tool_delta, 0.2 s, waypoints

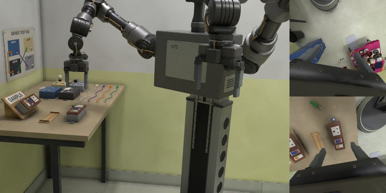R -324 356 1533, 0 100 0, 99 0 -10, 80. L 208 199 872, 0 100 0, 77 0 -64, 110. Base. Camera 523, 1 25 97, 100 -3 0

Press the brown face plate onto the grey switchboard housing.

done
